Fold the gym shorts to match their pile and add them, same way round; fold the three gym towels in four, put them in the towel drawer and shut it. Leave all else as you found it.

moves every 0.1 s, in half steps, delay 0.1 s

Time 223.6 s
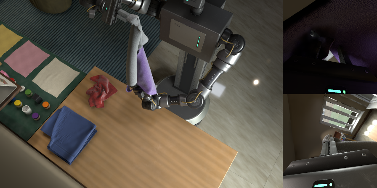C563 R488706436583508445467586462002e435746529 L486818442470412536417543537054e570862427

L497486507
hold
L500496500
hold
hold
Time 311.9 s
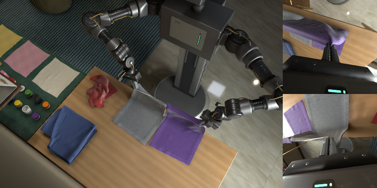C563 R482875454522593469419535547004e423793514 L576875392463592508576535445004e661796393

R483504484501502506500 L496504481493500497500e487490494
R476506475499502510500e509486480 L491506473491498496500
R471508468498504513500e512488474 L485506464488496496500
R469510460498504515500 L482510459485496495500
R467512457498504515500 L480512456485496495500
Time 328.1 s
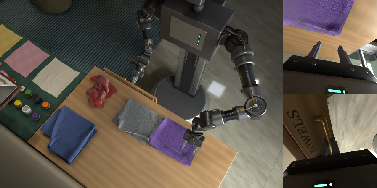C563 R473950503457566438537575555012e497873601 L557892358477589460586500449056e630803384

R539500556
R539500556
R540500558
R540500558
R540500558
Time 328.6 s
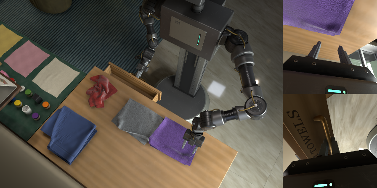C563 R482950515457566438537575554012e502868609 L557892358477589460586500449056e630803384

R539500556e513476529
R540500558
R540500558
R539500556
R535500554
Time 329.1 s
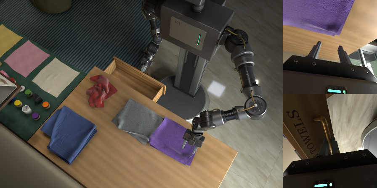C563 R490950528457566438537575554012e506863615 L557892358477589460586500449056e630803384

R533500550
R527500540
R521500531
R513500522
hold
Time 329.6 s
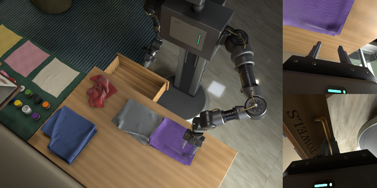C563 R495950535457566438537575554012e509860618 L557892358477589460586500449056e630803384

R506500510
hold
R506500510
R510500517
R516500526
R519500528
R518500526
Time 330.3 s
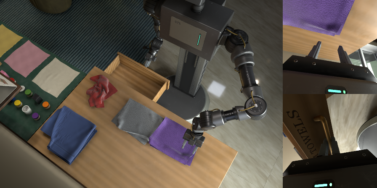C563 R497950537457566438537575554012e510859619 L557892358477589460586500449056e630803384

R512500521
R509500515
hold
hold
R510500517
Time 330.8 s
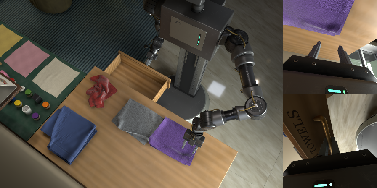C563 R498950539457566438537575554012e511858620 L558892358477589460586500449056e630803384

R517500525
R520500530
R519500528
hold
R508500514
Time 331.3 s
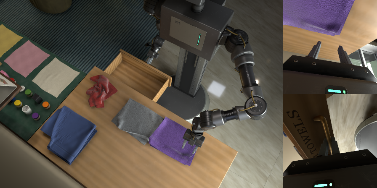C563 R501950543457566438537575554012e513857621 L558892358477589460586500449056e630803384

hold
hold
R510500517
R517500525
R520500530
R519500528
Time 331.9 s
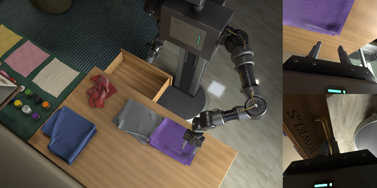C563 R502950545457566438537575554012e514856622 L557892358477589460586500449056e630803384

R513500522
hold
hold
hold
R510500517
R517500525
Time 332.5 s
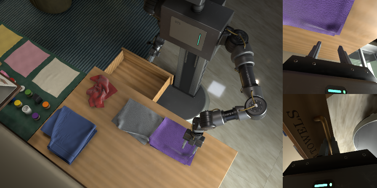C563 R504950547457566438537575554012e515855623 L557892358477589460586500449056e630803384

R520500530
R519500528
hold
R508500514
hold
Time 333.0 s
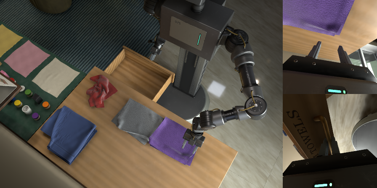C563 R506950551457566438537575554012e516854624 L558892358477589460586500449056e630803384

hold
R511500519
R517500525
R520500530
R519500528
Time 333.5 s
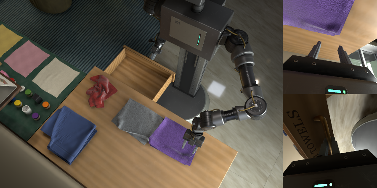C563 R508950553457566438537575554012e517853624 L557892358477589460586500449056e630803384

R515500521
hold
R506500510
hold
R506500510503500498520
hold
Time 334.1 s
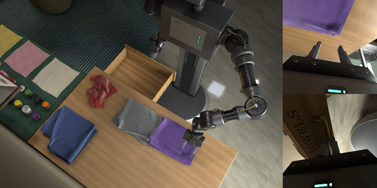C563 R509950554457566438537575555012e518852625 L558892358477589460586500449056e630803384

hold
hold
hold
hold
R504490507
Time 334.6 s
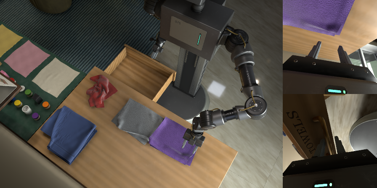C563 R510950556458567439538574555032e518852625 L558892359477589460586500449056e630803384

R511478514
R513472518
R510472517498500501503
R510472517
R512474516
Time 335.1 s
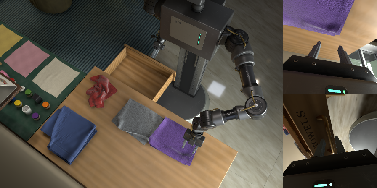C563 R512944560458567439538574555035e518846629 L558892359477589460586500449056e630803384

R509482511
hold
hold
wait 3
R500496500 L500496500
R500484500e496486500 L500482500e500484500
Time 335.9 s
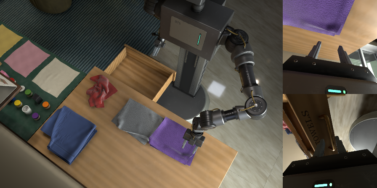C563 R514941561458567439538575555035e519844630 L558892359477589460586500449056e630803384

R500466500e496468500 L500464500e500466500
R500452500e497454502 L500450500e500454500
R500450500e499452503 L501450502e500454500
R500452500e498454501 L500454500e500456500
R500456500e500456500 L500456500e500456500
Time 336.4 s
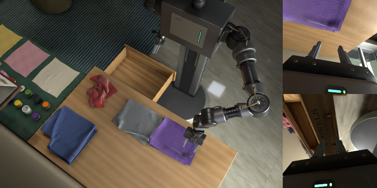C563 R513931561458567439538574555035e518834631 L558881359477589460586500450056e630792384

R500460500e501460497 L500460500e500458500
R500474500e503468493 L500472500e498466501
R500488500
R500498500
hold
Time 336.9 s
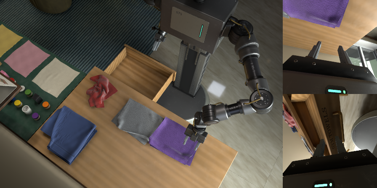C563 R514924561458567439538574555035e518827630 L558874359477589460586500449056e630786384

hold
hold
R495496496501496502500 L499502503
R490490492505490504503 L497506507
R483484484506482506500 L495510508502500499500
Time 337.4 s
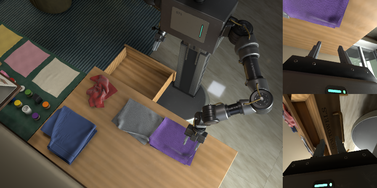C563 R513924561458567438536574556035e516827630 L558875359477589460586500449056e630786384

R478480479507478508503 L494514509
R473478472509474511500 L493516511503498498500
R472476466512470512504 L492518514503498498503
R472476461512470512500 L492518514503500498500
R472478458511470510500 L492518514504500500500
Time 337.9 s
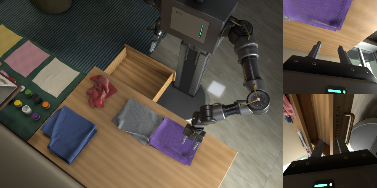C563 R506918553468570436513570570045e502825631 L556879362479590462587500450059e626789384

R474482453512470512500 L492518514504500500500
R472484449513470513504 L494516513503500498500
R473484444513472513500 L494516513
R473484437513472513500 L493516511503500498500
R475484431513472513500 L493518511503500498503
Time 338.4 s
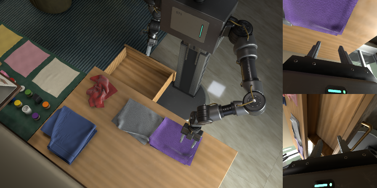C563 R499913539476574437486562577049e489827627 L554884366480591465587500450059e623791385

R475484428513472513505 L495516510503500498500
R475486424513472513500 L496516512
R477488420513470513500 L494516513503500498500
R478488417513470513500 L494516513
R477490416513472513504 L493516511503500498500
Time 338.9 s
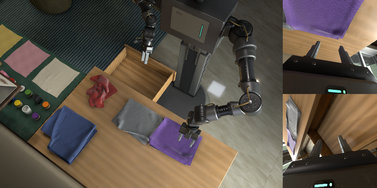C563 R493910521483578440462550577054e480836617 L552888368481593467587500450062e620794385

R479490415513472513500 L493518511503500498500
R481492418513472513500 L494516513503500498503
R482494417513472513500 L494516513
R483496419512474512504 L495516510503500498504
R484498421512482509500 L495516510
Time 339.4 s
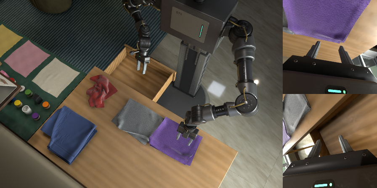C563 R488908499487583446437535570062e470848598 L551892372483594469587500450062e616797385

R486498422512488504500 L493516511504500500505
R491498424511492503500e431512387 L494516513
R492500432511494503500e435506381 L495514510502500499500
R494500436510494501503e454506374 L495514510
R494500436513494502500e470512362 L495514510502500499500
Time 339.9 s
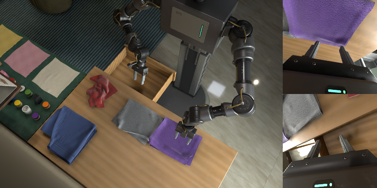C563 R484908478487588454429524566065e455852570 L549896375484595472587500450067e614800386

R495502430513496502500e498518358 L495514510
R497502422513494502500e520520359 L496516512503500498500
R501502417514494501503e516504357 L494516513503500498503
R502502415515492502500e498476354 L493516511
R501502413514492503500e485454357 L493516511502500499500
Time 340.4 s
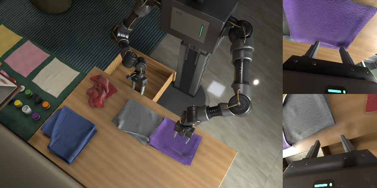C563 R483907459487591462426517565068e455852533 L548900377485595474587500450070e611802387

R503500412514492503500e486442361 L492518514
R504500411514494503500e495432368 L492518514503500498500
R506498410514494503500e508432378 L494516513
R505498408512494504504e526446393 L496516512502500499503
R507498416511492503500 L496514512502500499500
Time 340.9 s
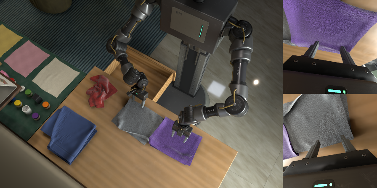C563 R483908436486595472421506561068e455837500 L546905381486596476587500450070e607805388

R508498425511494503500 L496512512
R507498442508496502500 L496510509502500499500
R505500457504496502500 L497508507
R502500480501498502500
hold
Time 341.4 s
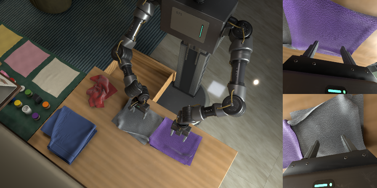C563 R485908420485597479418500558072e464831487 L545908383487596477587500450073e606807389

hold
hold
L500500500
hold
hold
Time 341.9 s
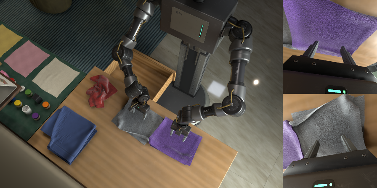C563 R485908420485597479418500558072e464831487 L545908383487596477587500450073e606807389

R500500500 L500500500
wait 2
R501506497 L499506498
R499512494 L498512497500502500500
R499520491 L498518497
R498524489 L497524495502502499500
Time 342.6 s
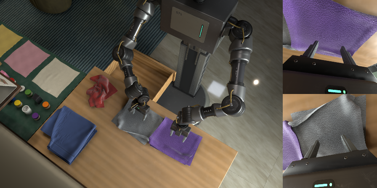C563 R485910418485597479418500558072e465831486 L545910382487596477586500449073e605808390

R497530488 L497530495503502501500
R495532489500500500500 L499534494
R498532492 L499532494500502500500e488514507
R499528494 L498530497
R498522497 L497522499
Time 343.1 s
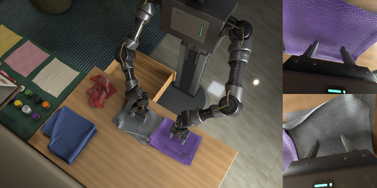C563 R484919416485597479418500558072e469833485 L544919381487597479585500448073e602813392

R499516498 L498516501
L499508498500500500497
hold
R498504501
hold
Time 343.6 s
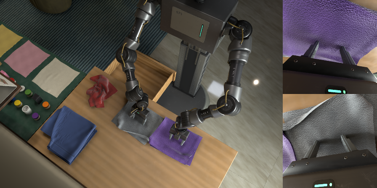C563 R484920416485597479418500558072e469833485 L544920381487597479585500448070e602814393

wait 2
R500506500 L500506500
R500508500502500499492 L500508500500500500494
R502506499 L498506501
R505506497500500500490 L495506503500500500490
R509506495500500500491 L493506504500500500490
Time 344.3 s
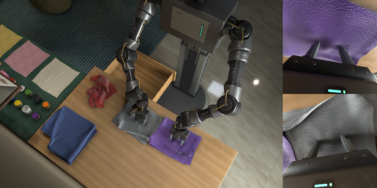C563 R484920416485597479418500558062e470833485 L543920381486597478585500448060e601814393

R510506494500500500490 L491506505500500500490
R508506493500500500492 L491506505
R509506492500500500490 L490506506500500500490
R509506495 L490508506
R509506495502500499490 L491508505502500499490
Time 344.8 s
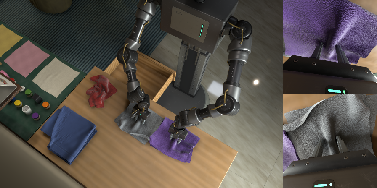C563 R486920414485596479419500558042e472833483 L541920382487596477585500448040e600815393

R510506494 L490506506
R508506493500500500490 L491506505502500499493
R509506492500500500490 L490506506
R509506495500500500492 L491506505501500502491
R510506494 L490508506
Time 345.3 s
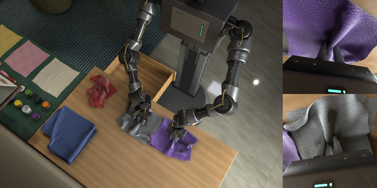C563 R488920413485597479419500558017e474833482 L539920383487597478585500448018e598815394

R509506492499500498492 L490506506500502500492
R509506492 L488506507
R509506495502500499493 L490508506500500500493
R507506496502500499493 L493506504501500502493
R503506498500500500495 L497508502503500501494
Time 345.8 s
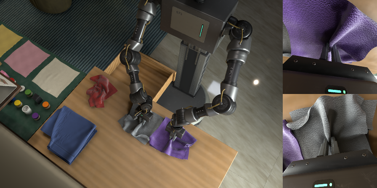C563 R490920411485597479419500558010e476832480 L537920384486596477585500448011e596815394

R502506499500500500495 L498508501502500499494
R500508500500500500495 L499506503502500499495
hold
L498508501
hold
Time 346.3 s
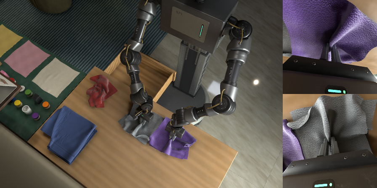C563 R490920411485596478419500558010e476833481 L537920384486597478585500448010e596815395

hold
R502500499501498497500 L497500502501502502500
R505492501500496496500 L492492502502504503500
R510482501498496492500 L489482502506504506500
R514472501497494490500 L488472503507504508500
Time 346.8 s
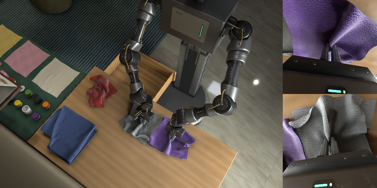C563 R492918411488597477418503556009e474833482 L536918385484597480584503446009e597814394

R517462501495494489500 L485462507508506509500
R520458497495494489500 L485458509508508509500
R520458495496494486500 L483456510511506510500
R523458491496494482500 L481458511513506511500
R524460490496496482500 L482460513516504511500
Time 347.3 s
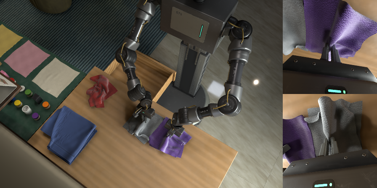C563 R497908410500596473416515552009e468831483 L532908387475596490581515443009e602808390

R523460488496496482500 L480460517516504511500
R522460489496496482500 L480458517516504511500
R521458492496496481500 L483458518516504511500
R519456493496498482500 L484458517513502511500
R516456495497498483500 L488458514512502509500e514478492
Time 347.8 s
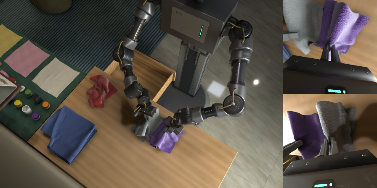C563 R502897408516594470418530548008e465828484 L527897391466594504577530443008e606804388

R514456496498498485500 L489456513512502509500
R513456499498498485500 L489456513514502508500
R512460500498498485500 L492460514511502507500
R510464501499498487500 L493462511511502507500
R507472500498498489500e484484500 L494470509509502506500
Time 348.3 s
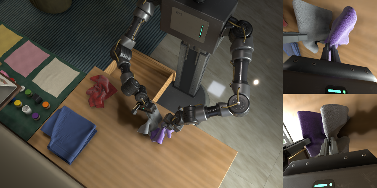C563 R505886407529591469421541546008e462826485 L525886394460590514573541446008e610799386

R504478502499500494500e484484500 L497480507507502503500
R501488502500500496500e489490502 L499490503504500502500
hold
L500498500
hold
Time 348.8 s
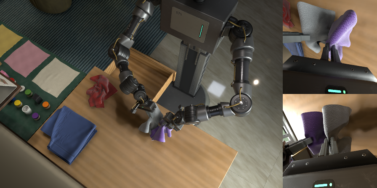C563 R506883407532589468422543546008e460824485 L524883395458589517572544447008e611798386

hold
hold
hold
hold
hold
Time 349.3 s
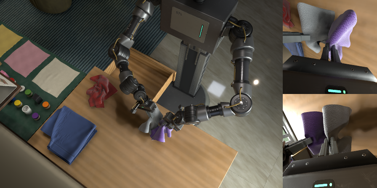C563 R506883407532589468422543546008e460824484 L524883395458589517572544447008e611798386

hold
hold
hold
hold
hold
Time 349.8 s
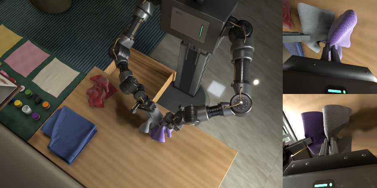C563 R506883407532589468422543546008e460824485 L524883395458589517572544447008e611798386

hold
hold
hold
hold
hold
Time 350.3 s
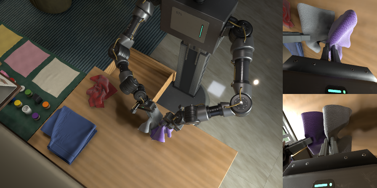C563 R506883407532589468422543546008e460824485 L524883395458589517572544447008e611798386

hold
hold
hold
hold
hold
